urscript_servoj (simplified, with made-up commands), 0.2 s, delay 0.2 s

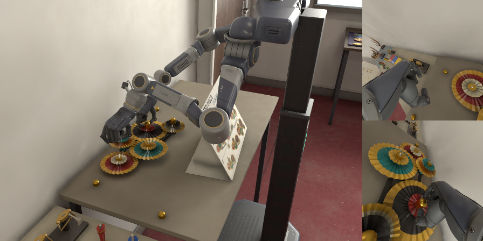R joints 1 65 -104 51 89 -28 -17, 528 113 850, 0 -1 -100, 42 91 -1, 19, tips 17 23 106, 17 70 108, 6 44 74, -10 41 65, -22 39 59. L joints 85 59 -84 100 26 -86 67, 443 481 1003, -1 0 -100, -54 -84 1, 19, tips 16 -23 107, 17 -71 108, 6 -43 74, -10 -40 66, -21 -39 59. Torso joints 686. Base. Camera -201 1402 1735, 34 -79 -50, -92 -40 0
right: servoj([0.0095, 1.1409, -1.8166, 0.8836, 1.5616, -0.4910, -0.3015])
right: rq_move(205)
right: set_thumb([0.017, 0.023, 0.106])
right: set_index([0.017, 0.070, 0.108])
right: set_middle([0.006, 0.044, 0.074])
right: set_ring([-0.010, 0.041, 0.065])
right: set_little([-0.022, 0.039, 0.059])
left: servoj([1.4810, 1.0306, -1.4738, 1.7532, 0.4535, -1.4976, 1.1636])
left: rq_move(204)
left: set_thumb([0.016, -0.023, 0.107])
left: set_index([0.017, -0.071, 0.108])
left: set_middle([0.006, -0.043, 0.074])
left: set_ring([-0.010, -0.040, 0.066])
left: set_little([-0.021, -0.039, 0.059])
set_torso([0.686])
set_base([0.000, 0.000, 0.0000])

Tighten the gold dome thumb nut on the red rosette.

right: servoj([-0.1224, 1.0739, -1.4832, 0.5461, 1.8898, -0.8709, -1.2503])
right: rq_move(206)
right: set_index([0.016, 0.070, 0.108])
right: set_middle([0.007, 0.044, 0.074])
right: set_ring([-0.010, 0.041, 0.066])
right: set_little([-0.021, 0.039, 0.059])
left: servoj([1.4812, 1.0304, -1.4739, 1.7524, 0.4537, -1.4967, 1.1631])
left: set_index([0.017, -0.072, 0.108])
left: set_middle([0.006, -0.044, 0.073])
set_base([0.000, 0.000, -0.0002])
